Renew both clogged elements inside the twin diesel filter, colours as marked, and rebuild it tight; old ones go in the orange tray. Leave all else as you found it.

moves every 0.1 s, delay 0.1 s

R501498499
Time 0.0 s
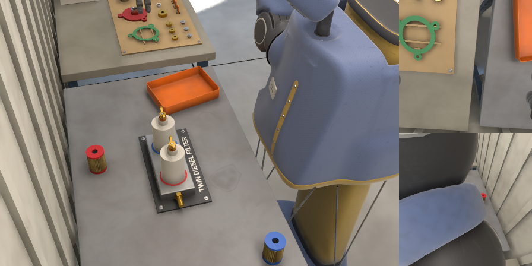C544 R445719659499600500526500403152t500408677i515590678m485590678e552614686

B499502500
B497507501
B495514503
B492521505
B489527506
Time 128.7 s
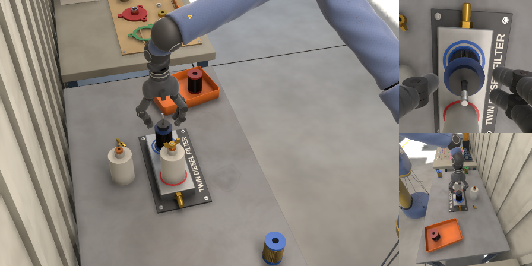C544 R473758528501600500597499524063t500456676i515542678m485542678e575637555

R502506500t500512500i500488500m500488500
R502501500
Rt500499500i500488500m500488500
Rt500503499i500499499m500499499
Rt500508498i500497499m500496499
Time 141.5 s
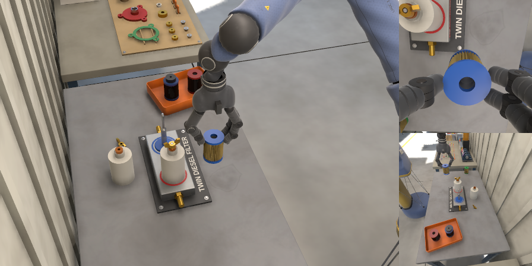C544 R509726483501600499597499524048t500464676i515536678m485534678e593619552

R467484541
R466486541
R466488542
R466490542501500501500
R465493542
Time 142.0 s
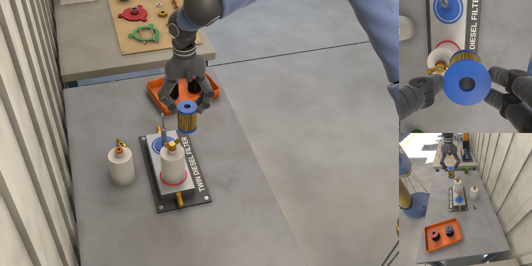C544 R491719506501600499597499524048t500464676i515536678m485534678e592616549

R465497542
R468503539
R473510533
R484515522
R493515511
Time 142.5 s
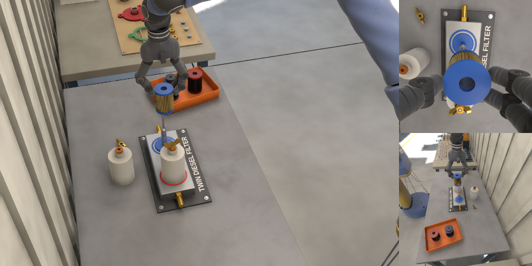C544 R474721526501600499597499524048t500464676i515536678m485534678e584618544

R499508503
hold
hold
hold
R501508499
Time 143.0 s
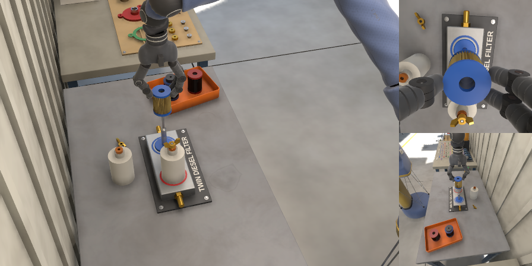C544 R473725528501600500597499524048t500464676i515536678m485534678e582620545

R501519497
R501531498
R501537500
R502537500
R502534500
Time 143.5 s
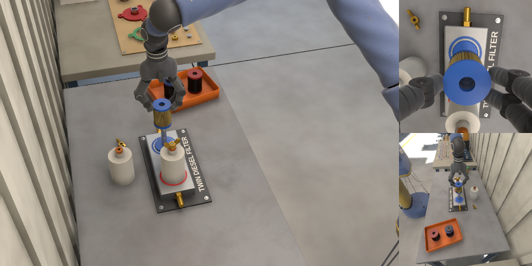C544 R472742527501600500597499524048t500464676i515536678m485534678e578628550

R502531499
R502531499
R502529500e490523511
R502527500e491522510
R502518500
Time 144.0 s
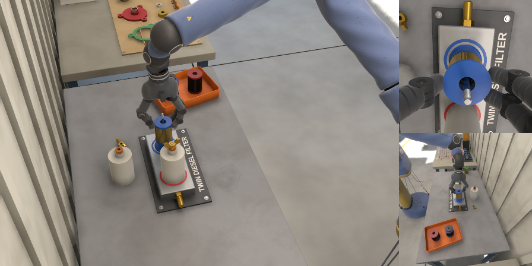C544 R473758527501600500597499524048t500464676i515536678m485534678e575636554

R502510499t500508499i500492498m500495499
R502503499t500503500i500497500m500498500
Rt500499500i500501500m500501500
R501502500t500498499i500503500m500503500
Rt500497500i500504500m500504500
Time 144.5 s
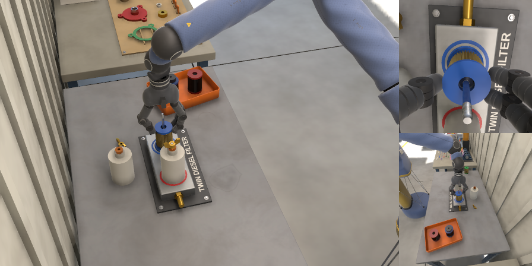C544 R473763527501600500597499524051t500462677i515537678m485535678e574640555

Rt500496500i500504500m500505500
Rt500494500i500505500m500506500
Ri500503500m500505500
Rt500497500i500502500
R502497499
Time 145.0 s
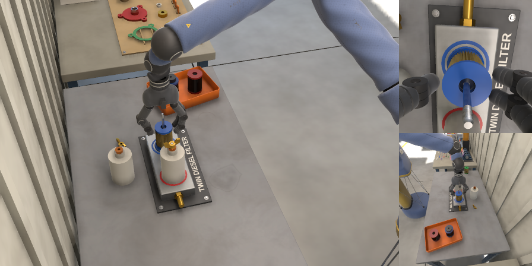C544 R473764527501600500597499524063t500456676i515542678m485541678e573640556

R502496499
hold
hold
hold
R501489499
R501478499
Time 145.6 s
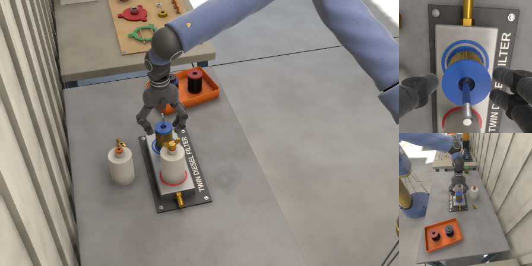C544 R473763527501600500597499524064t500456676i515542678m485542678e574640556

R501464499
R502455499
R502452499
R501454503500501500500t500504500i500496500m500496500
R501461513500505500500t500505500i500495500m500495500
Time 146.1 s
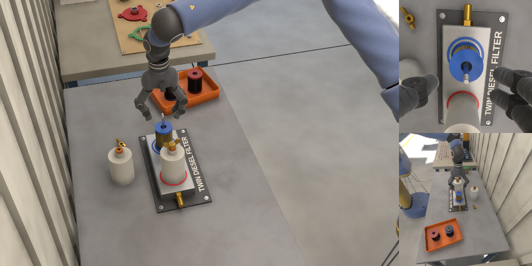C544 R473744527500600500597500524064t500456676i515542678m485542678e578630552

R502470525500509500500
R502480539500512500500t500505500i500495500m500496500
R502487548501515500500t500504500i500495500m500496500e503499502
R503495551501517499500t500502500i500498500m500499500e501499500
R503499550501517500500t500505499i500496499m500496499e499505505
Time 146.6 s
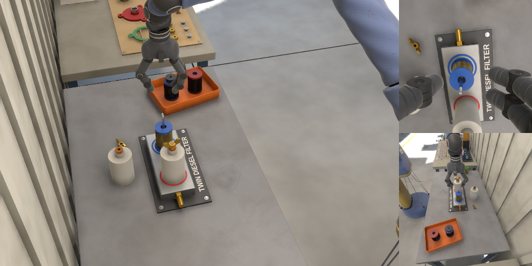C544 R473731544500600499600500506052t500462676i515536678m485537678e584626552

R502504551501517500500t500501500i500499500m500499500
R503508552501517500500t500504500i500496500m500497500
R503511550501516500500t500500501i500499500m500500501e494511505
R503513549501516500500i500501500e492511504
R503514548501516500500e490518508
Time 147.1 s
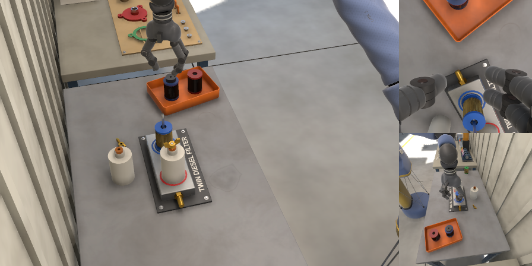C544 R474734572501600499597499474045t500466676i515532678m485534678e585629557

R503519548501516501500t500499500
R502525546501515501500
R502528542501513500500
R503532533501511500500
R503533523501508500500
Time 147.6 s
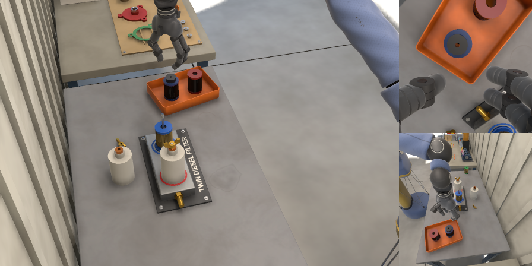C544 R475749599501600499584499446047t500464677i515534678m485534678e581643565

R503527512501504501500
R502518504
R502509499
hold
hold
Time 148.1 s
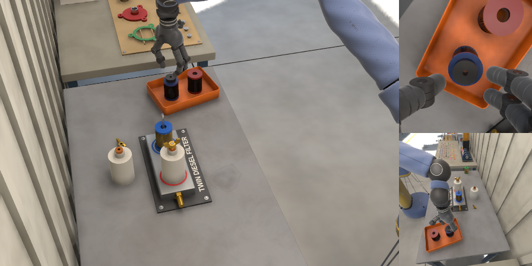C544 R476760604500600499581500441047t500464677i515534678m485534678e581649569

R502498499500500500500
R502499500
R501503500
R501509499
R502516499
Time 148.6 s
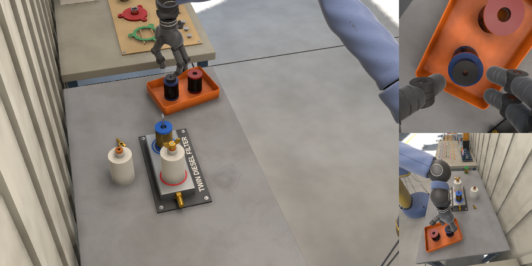C544 R476761604500600499581500441047t500464677i515534678m485534678e581650569

R502519500
R502515500
R502508499t500504500i500496500m500495500
R502503499t500512500i500489500m500488500
R502501499t500512500i500489500m500488500
